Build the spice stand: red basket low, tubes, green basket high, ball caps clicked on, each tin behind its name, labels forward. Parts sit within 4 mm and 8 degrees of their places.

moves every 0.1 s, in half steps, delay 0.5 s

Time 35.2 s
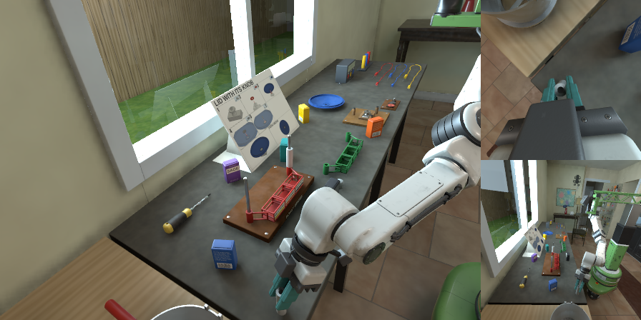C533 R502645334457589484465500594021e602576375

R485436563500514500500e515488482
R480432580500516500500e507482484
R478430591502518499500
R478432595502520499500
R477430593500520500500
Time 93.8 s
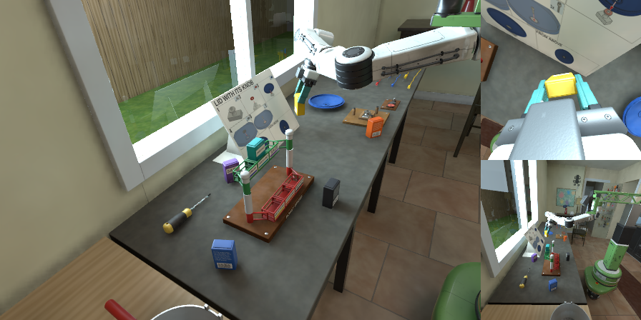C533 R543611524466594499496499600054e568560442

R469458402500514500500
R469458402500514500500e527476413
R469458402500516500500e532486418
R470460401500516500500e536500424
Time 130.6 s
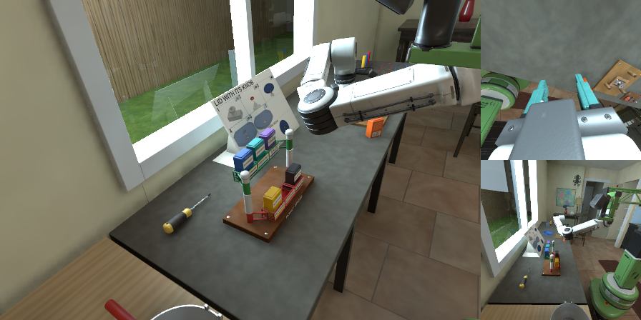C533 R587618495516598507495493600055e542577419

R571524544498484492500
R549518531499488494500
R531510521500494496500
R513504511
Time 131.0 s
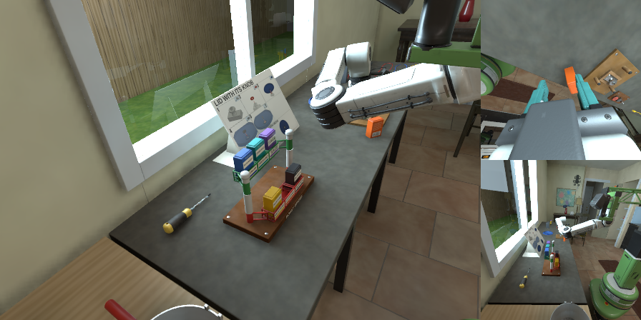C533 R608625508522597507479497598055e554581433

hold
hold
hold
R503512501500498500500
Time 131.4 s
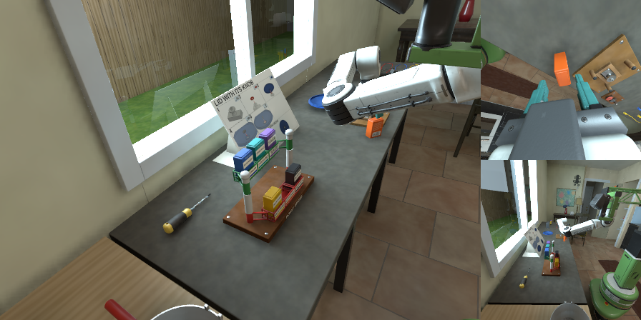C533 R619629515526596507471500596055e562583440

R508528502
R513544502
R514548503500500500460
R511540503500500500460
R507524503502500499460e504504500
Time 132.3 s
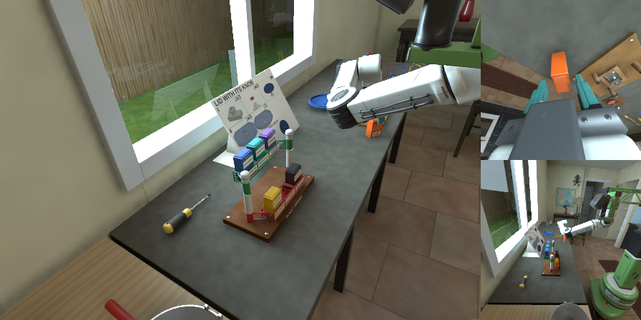C533 R622639516526596508470501595055e566588440

hold
hold
hold
R500490500
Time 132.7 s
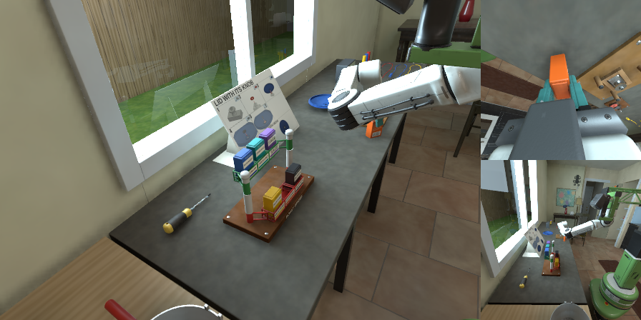C533 R623641516527596508470500595032e566588440

R500480500
R500472500
R498468497500502500500
R487468487500508500500
R476470475500518500500
R457472456500532500500
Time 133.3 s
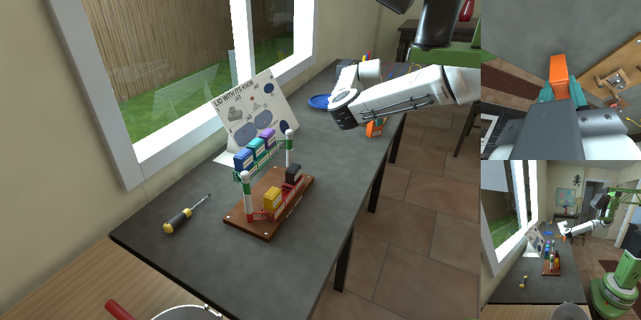C533 R623639516527596508470500595032e565587440

R440474440500542500500
R425472426498550501500e443484448
R415470418498558501500e440478443
R410468414498560501500e442476439
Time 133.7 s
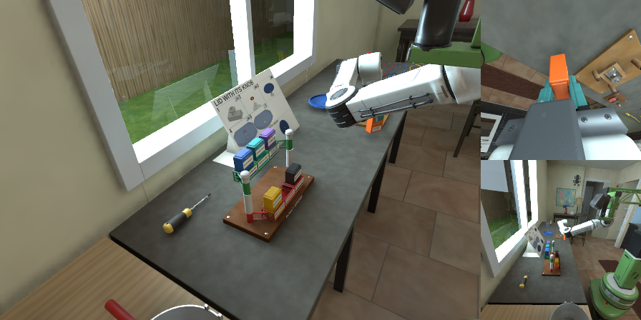C533 R620633514527596507476500597032e562585439

R412468413497560499500e448476438
R413468415497562499500e446462439
R411470416500562500500e443444437
R409470415500560500500e441424433
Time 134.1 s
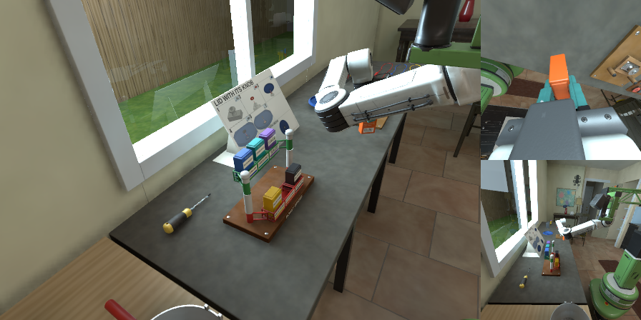C533 R605627499527596497512499599032e551583428

R409468415498560501500e446420430
R409468415498560501500e454414432
R409468415497562499500e462420430
R409468415497562499500e468414424
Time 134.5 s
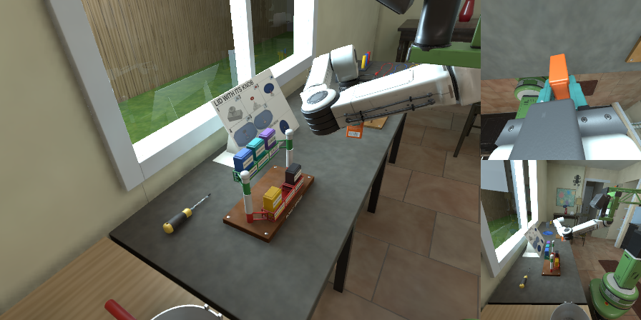C533 R586621481523596486553499585032e539575415

R410468417500560500500e478426425
R408468418500560500500
R408472418498560501500e493488411
R409476420498560501500e500516411
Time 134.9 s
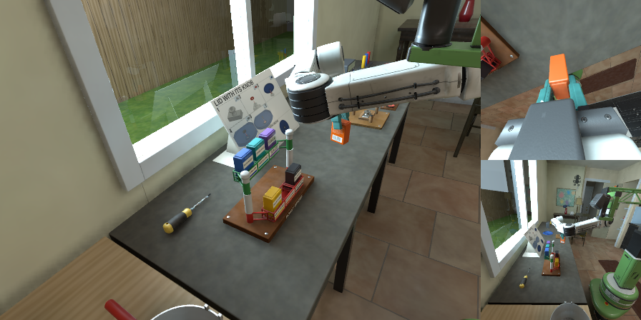C533 R566614463515596477585500553032e529558400

R409482420500560500500e507530407
R408492418500562500500e511518407
R409502420498560501500e515510409
R418514430498554501500e518514421
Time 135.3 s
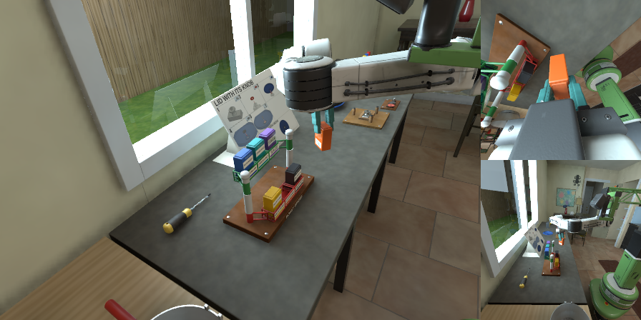C533 R547608446503596473599500512032e525548382

R431526441500546500500e520516432
R451542457501534502500e515506448
R467552473501522502500e510502470
R486554488e504500491
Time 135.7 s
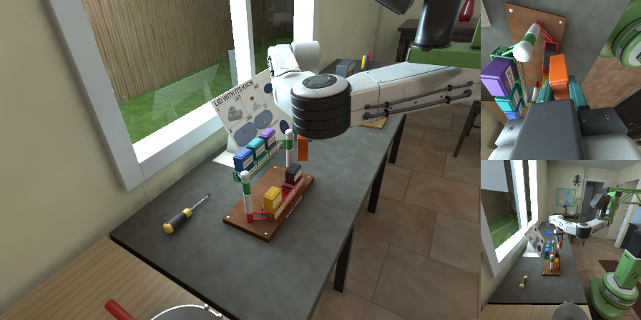C533 R527606429491596474595500468032e527552362

R498552497500504500500e502508499
R500538500e501512502
R501524502
R501510502
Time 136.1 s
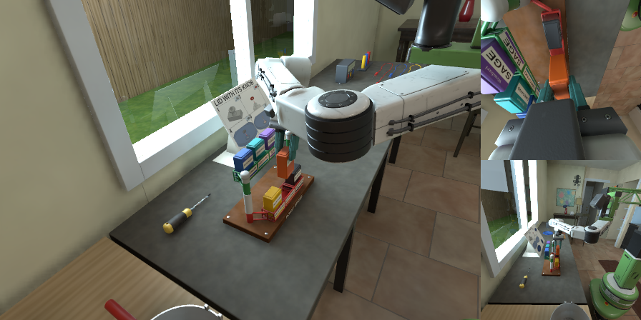C533 R515615419485596477583500444032e530554351

hold
R500500500
hold
hold
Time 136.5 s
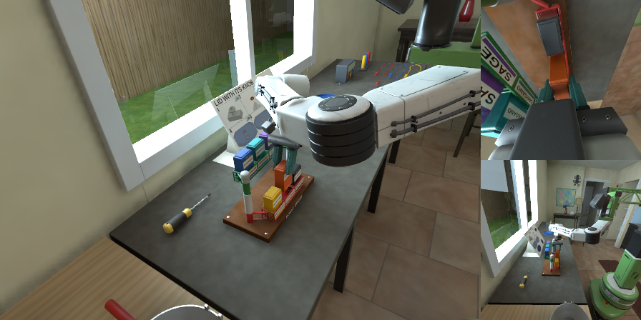C533 R515623419484596477582500443032e530556351

R500504500
R500512500
R502524499
R502532499
R502538499
R500536500
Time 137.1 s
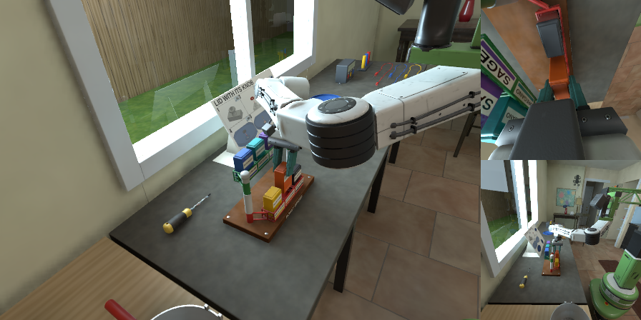C533 R515624419484596477582500443032e530556351

R500528500
R500516500
hold
hold
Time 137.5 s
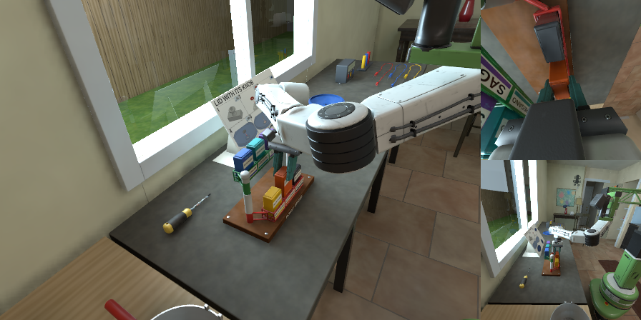C533 R515630419484596477582500443032e531560351

hold
R500498500500500500515
hold
hold
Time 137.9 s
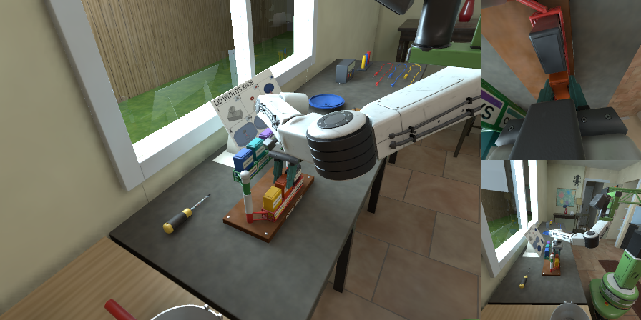C533 R515635419484596477582500443032e532563351

hold
hold
hold
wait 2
R502488499
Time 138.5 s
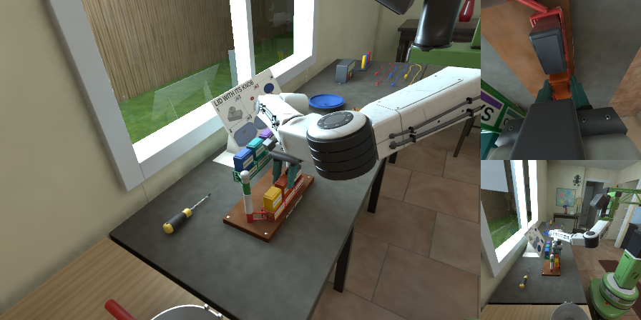C533 R515635419484596477582500443046e531562351

R502474499
R499452498500498500500
R499436494503494501503e497464488
R500426484508484502500e505464469
R497428472515474502529e515472448
R495442461523462503500
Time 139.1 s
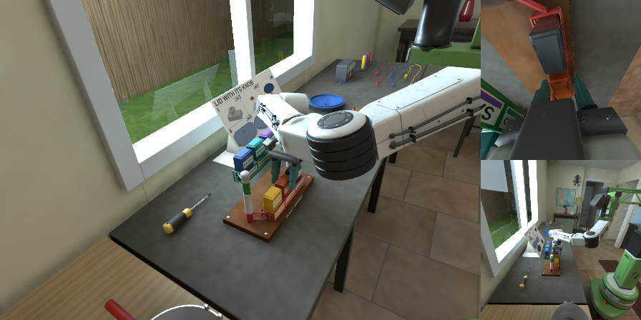C533 R515634419484596477582500443047e531561351

R493456450527452502534
R494464443531446500500
R492468441532442499500
R491470440533442496500
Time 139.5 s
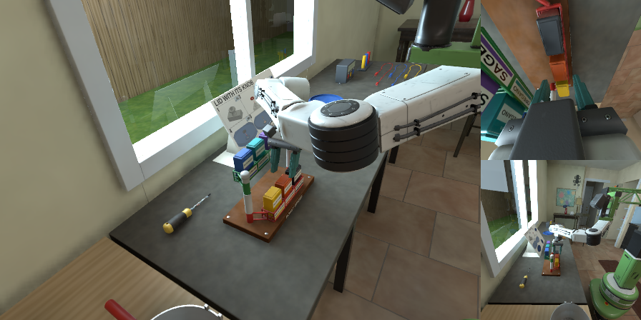C533 R515620416485597480587503450047e532554344

R492470441532444495500e567526429
R494472448528448492500e559522443
R493478458523458491500e548522459
R496484470516470492500e532516476
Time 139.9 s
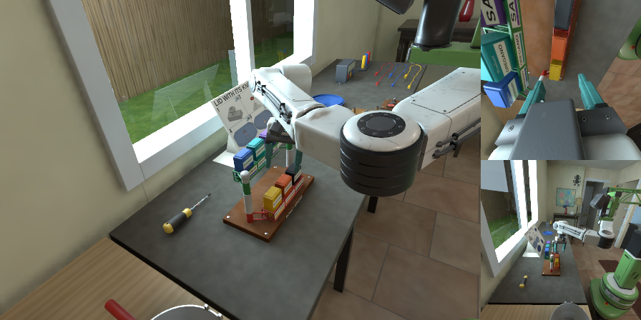C533 R513611406488599496598511485076e543558326

R497490480510482497500
R499494491504492500500
R499498498502498499500
hold
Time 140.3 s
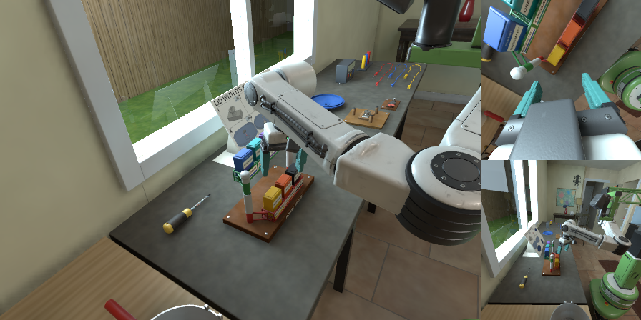C533 R511604394491599514596505527081e556563313

hold
R502500499
hold
R506498494
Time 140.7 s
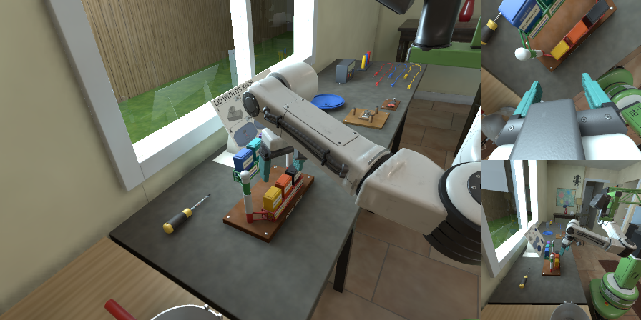C533 R511603390492598519592500538081e558565311

R516492483
R529486466
R540480450
R542480449
R534484460e542490470
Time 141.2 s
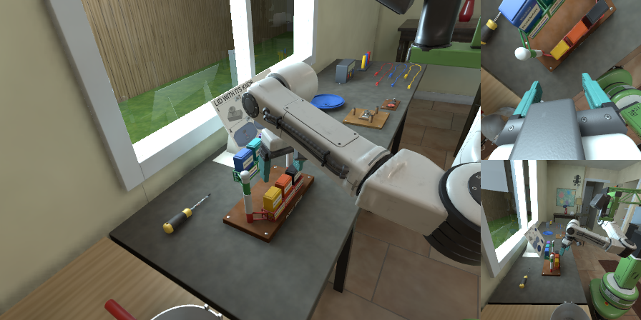C533 R511603390492598519592500538081e559565311

R522490475e526490482
hold
hold
hold
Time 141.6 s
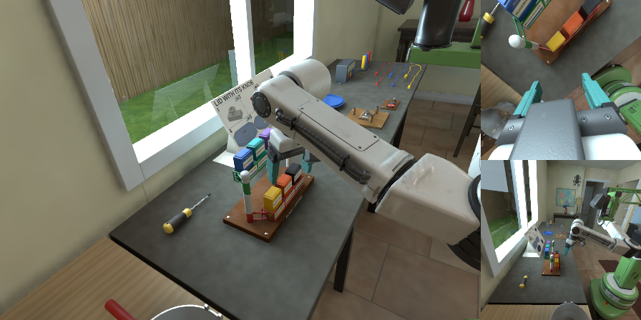C533 R517599382492598520592500538081e568565304

R500498500
hold
hold
hold
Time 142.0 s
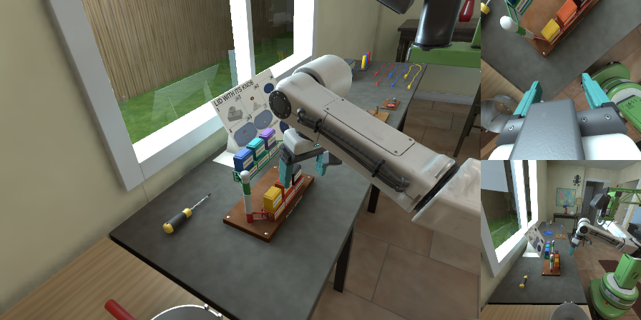C533 R521598378492598520593500538081e571564301

hold
hold
hold
hold
